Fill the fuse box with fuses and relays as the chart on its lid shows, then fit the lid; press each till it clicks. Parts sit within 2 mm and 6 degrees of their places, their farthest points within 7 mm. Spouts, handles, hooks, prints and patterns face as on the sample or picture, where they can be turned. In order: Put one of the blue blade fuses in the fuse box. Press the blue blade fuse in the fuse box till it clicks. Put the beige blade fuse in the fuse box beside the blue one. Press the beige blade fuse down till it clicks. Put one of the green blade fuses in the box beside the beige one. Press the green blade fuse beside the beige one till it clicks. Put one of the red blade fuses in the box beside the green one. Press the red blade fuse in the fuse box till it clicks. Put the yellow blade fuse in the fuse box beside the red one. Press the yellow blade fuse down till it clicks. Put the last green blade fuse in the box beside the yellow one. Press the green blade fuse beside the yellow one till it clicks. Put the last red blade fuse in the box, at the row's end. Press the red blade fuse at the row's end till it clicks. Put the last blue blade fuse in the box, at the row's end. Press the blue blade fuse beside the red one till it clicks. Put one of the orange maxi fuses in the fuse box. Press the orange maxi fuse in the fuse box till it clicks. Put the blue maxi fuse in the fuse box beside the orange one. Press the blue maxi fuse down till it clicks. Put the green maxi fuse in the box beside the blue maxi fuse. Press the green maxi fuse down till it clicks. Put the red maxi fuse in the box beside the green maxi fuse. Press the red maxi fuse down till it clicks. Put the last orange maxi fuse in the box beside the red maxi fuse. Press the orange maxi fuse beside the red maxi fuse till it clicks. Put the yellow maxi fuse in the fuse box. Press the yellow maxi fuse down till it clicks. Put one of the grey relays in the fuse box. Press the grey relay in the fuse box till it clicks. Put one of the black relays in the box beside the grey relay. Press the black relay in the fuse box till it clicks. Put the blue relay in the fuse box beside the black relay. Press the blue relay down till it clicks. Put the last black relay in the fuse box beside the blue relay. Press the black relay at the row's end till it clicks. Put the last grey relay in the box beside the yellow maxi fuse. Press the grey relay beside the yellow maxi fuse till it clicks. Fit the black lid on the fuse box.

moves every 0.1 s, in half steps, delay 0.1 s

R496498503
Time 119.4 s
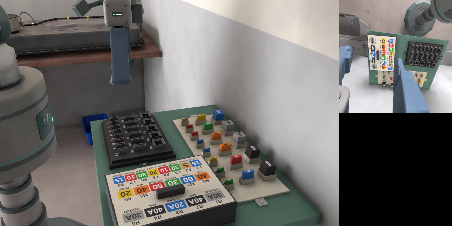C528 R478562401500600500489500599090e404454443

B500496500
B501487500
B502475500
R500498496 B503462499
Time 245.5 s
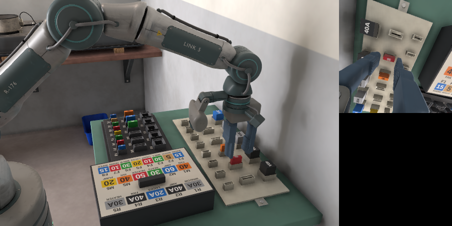C528 R545627420500600500404500471038e454534408

R502530501
R502524501
R500514500501500498500
hold
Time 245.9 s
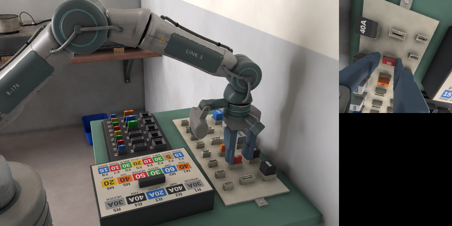C528 R546632420500600500404500471038e456536408

hold
R498496499500500500462
hold
hold
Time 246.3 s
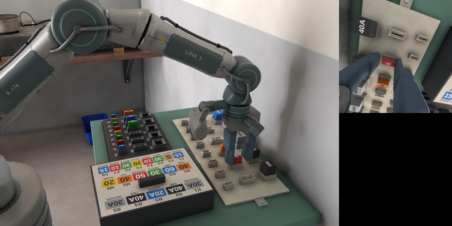C528 R545633420501600501404501471038e456536408

hold
hold
hold
R498472499
R497450501
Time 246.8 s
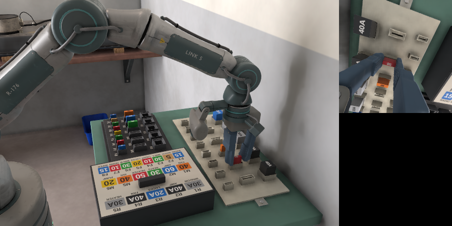C528 R545633420501600501404501471030e456536408

R483444507
R465460515
R436472529
R415478540
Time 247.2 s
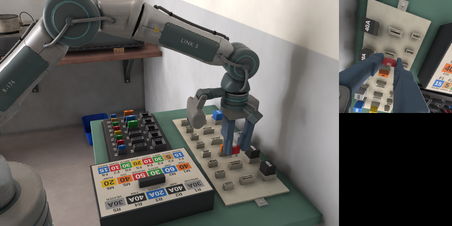C528 R542624421501600501404501472030e452531408

R398482545499500502500
R395486548
R395490548
R395492548
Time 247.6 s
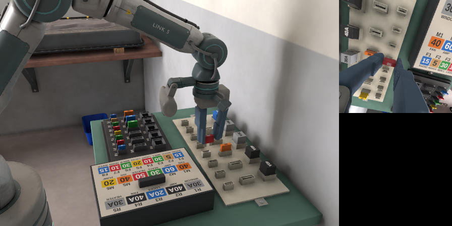C528 R524621430501600500404501472030e437520411

R395494548
R395496548
R395498548
R395500548
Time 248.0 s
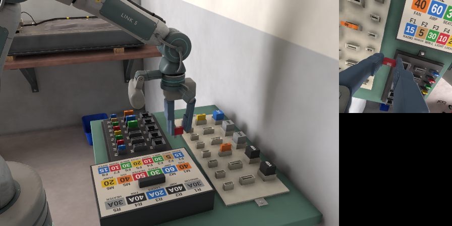C528 R503620440501600500404501472030e422511413

R395502548501500503500
R398504545
R411506538
R429508530
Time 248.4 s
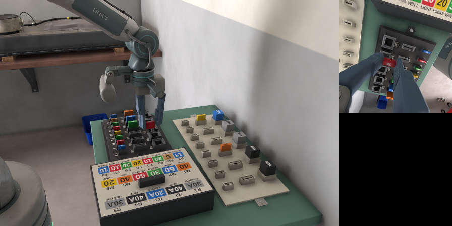C528 R481621450500600500404500472030e409507413

R458506518501500503500
R479504509
hold
hold
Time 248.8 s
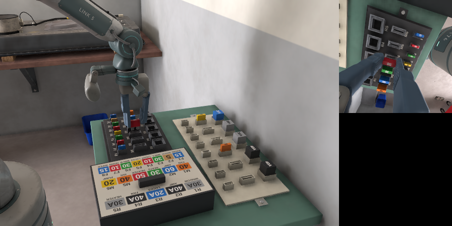C528 R472622454499600500404499472030e404505413

hold
hold
hold
R499498497
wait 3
R499504497
R499510497
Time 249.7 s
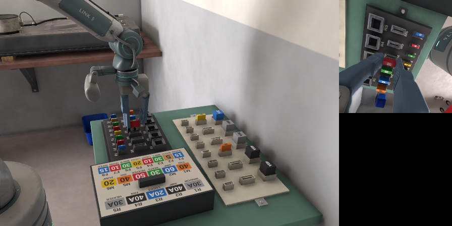C528 R471623454499600500404499472030e404505413

R498520499
R498526499
R498528499502498501500
R496528498501498503500
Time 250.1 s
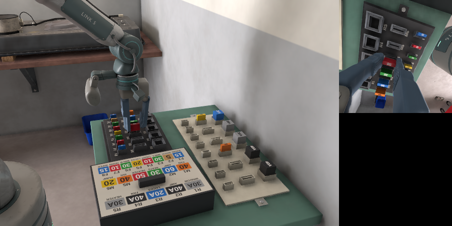C528 R472626454499600500404499472030e406506414

R496530498500500504500
R496534498497500505500
R496532498
hold
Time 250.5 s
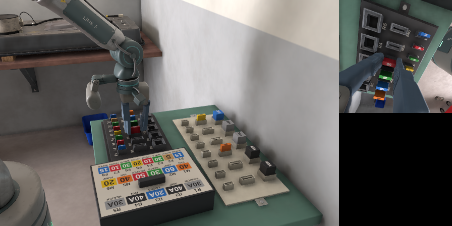C528 R472629454499600501404499471031e409507416

hold
R498512499500500500500
R498500499501500498510
R498498499502500496508
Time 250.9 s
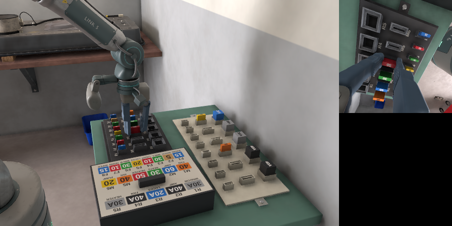C528 R472629454498600500404498471030e409507416

hold
hold
hold
hold
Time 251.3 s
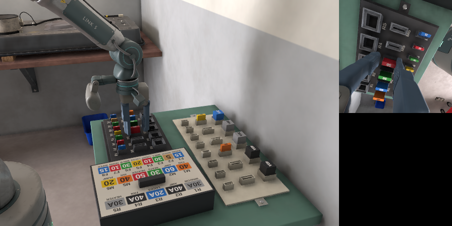C528 R471629454499600501404500471038e408507415

R496454498
R498420499
R516428504
R535476507
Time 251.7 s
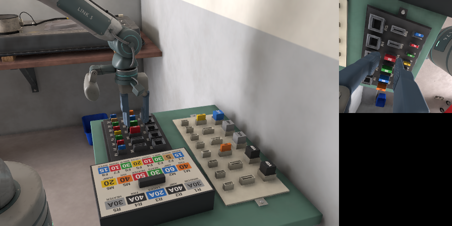C528 R471619454500600501404500471038e403505413

R532520508
R514540503
R500538500
R496528498
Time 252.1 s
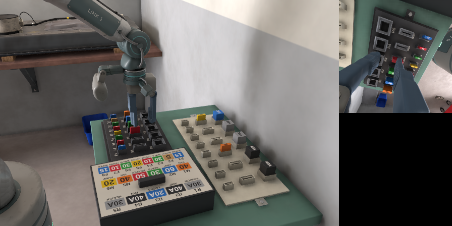C528 R477624456499600501404499471038e408507415

R498524499
R499532497
R499534497
hold
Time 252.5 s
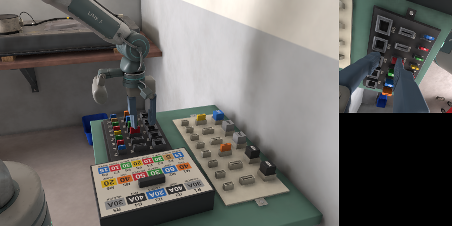C528 R477625456500600501404500471038e410507416

hold
R498506499
R501482498
R513472493
R530468487
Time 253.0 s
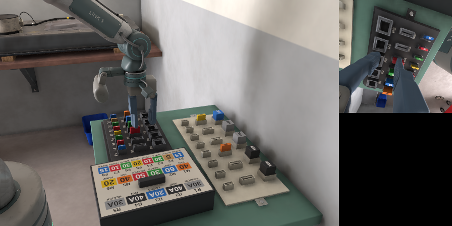C528 R477623456499600501404499471038e409507415

R557478478
R583486472
R598494466
R603498465
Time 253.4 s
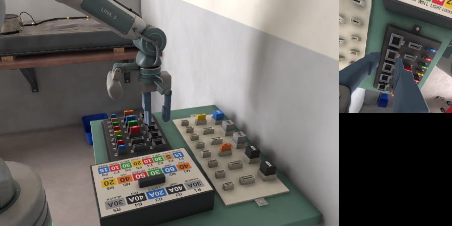C528 R491619451499600501404499471038e414509415

R606502464
R606504464
R603506465
R603510465
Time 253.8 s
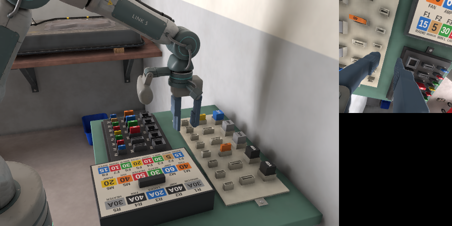C528 R512620445499600501404499471038e429515416

R603514465499502497500
R602516466
R585516473500500496500
R561516479
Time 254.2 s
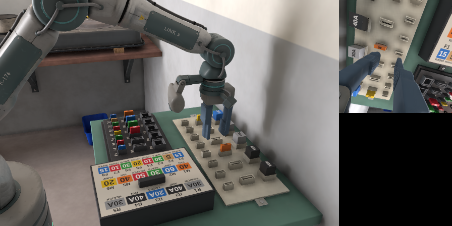C528 R533623438499600501404499472038e445526415

R534512487
R514508494
R503504499
hold
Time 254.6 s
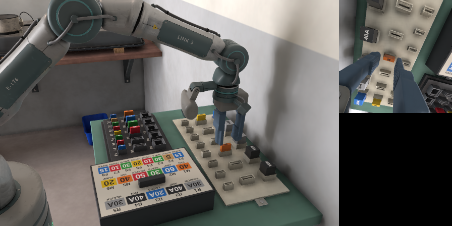C528 R540626435500600501404500472038e452532415

hold
hold
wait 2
R497510501
R499524502
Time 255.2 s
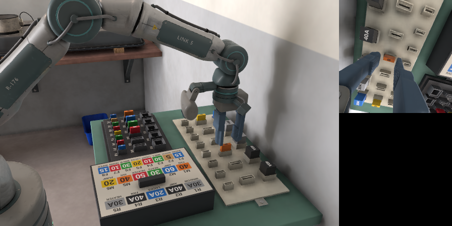C528 R540627436501600501404501472038e452532415

R502530501
R503526499
R500512500
R498502499
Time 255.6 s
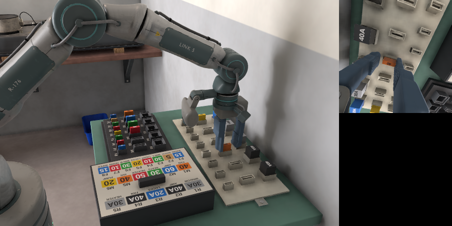C528 R541633436500600501404501472038e453534415

hold
R498498499500502500462
hold
R498498499500500500500
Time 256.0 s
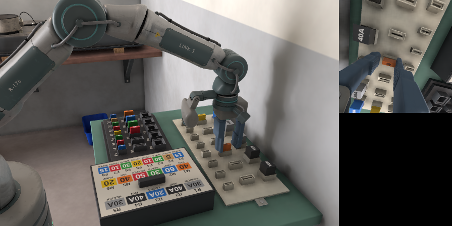C528 R541633436500600501404501472032e454534415

hold
hold
hold
R498472499
R496448500
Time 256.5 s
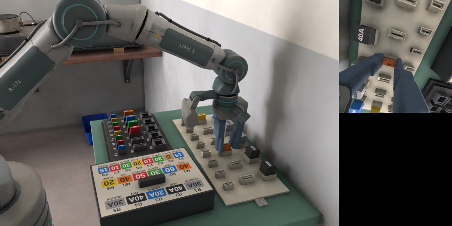C528 R541633436500600501404501472030e454534415

R483442502
R463458505
R433472510
R407476512499500502500
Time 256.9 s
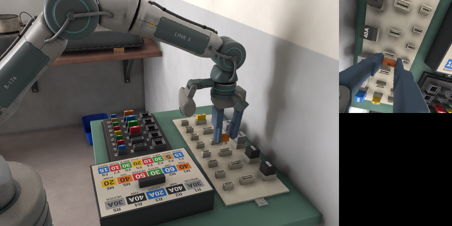C528 R538624436501600501404501472030e449530415

R393482513
R390488514
R389492515
R388494514
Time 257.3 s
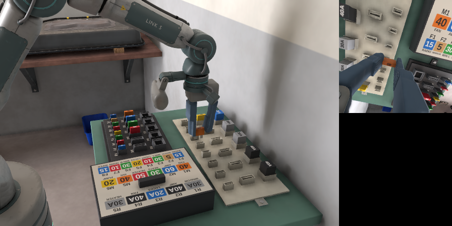C528 R518621439501600500404501472030e434518414

R388496514
R389500513501500503500
R390502514
R393504513
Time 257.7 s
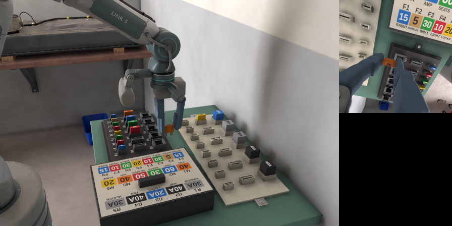C528 R495620442500600500404500472030e417509413

R407506512
R429506509
R458506507
R478506502
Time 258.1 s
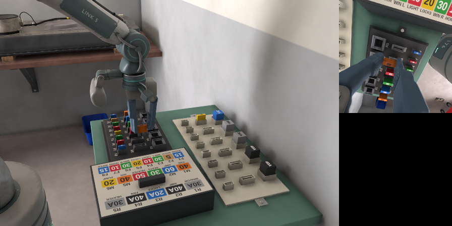C528 R477622445500600500404500472030e405505410

hold
hold
hold
hold
hold
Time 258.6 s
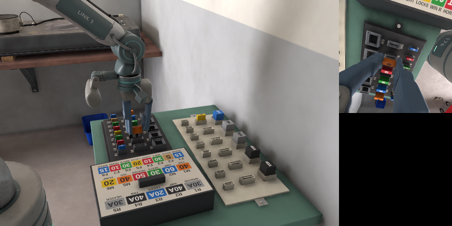C528 R474623445499600500404499472030e404505410

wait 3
R498502499
R498508499
R498520499
R498528499499500502500
R498530499
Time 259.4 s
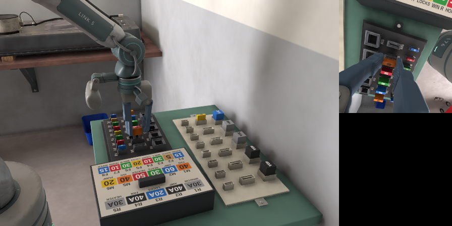C528 R474625445499600500404499472030e405505411

R496528498501500503500
R496530498500500504500
R496532498499500506500
R496534498
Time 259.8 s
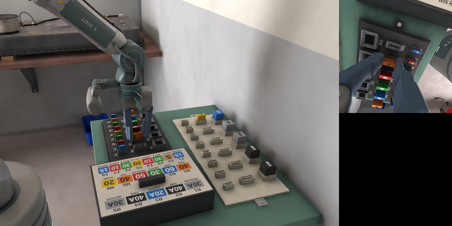C528 R474629445499600501404499472030e408506412

hold
hold
R498514499500500500500
R498500499501500498510
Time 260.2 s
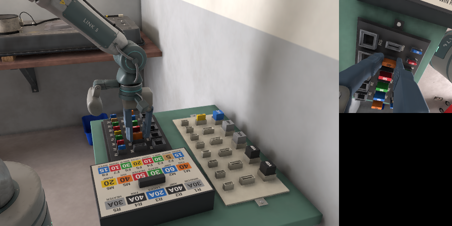C528 R474629445498600500404498472030e409506413

R498498499501500498508
hold
hold
hold
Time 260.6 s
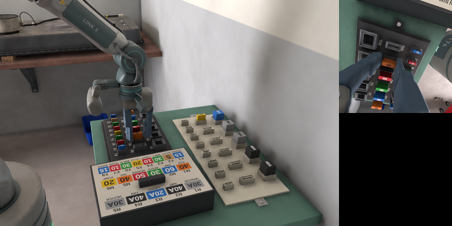C528 R474629445498600500404498472038e408506412

hold
R496454498
R498420499
R516428504
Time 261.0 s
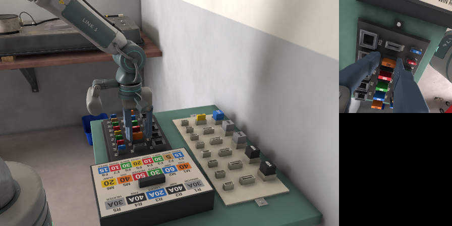C528 R474627445498600500404498472038e407506411

R534476509
R534520509
R514540503
R498538499
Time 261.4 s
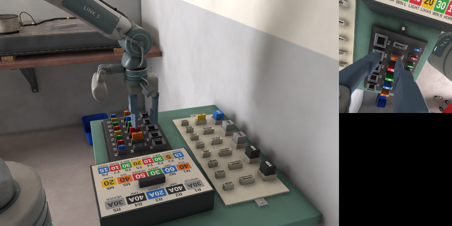C528 R479620447498600500404498472038e407506411

R496528498
R498524499
R498532499
R498534499
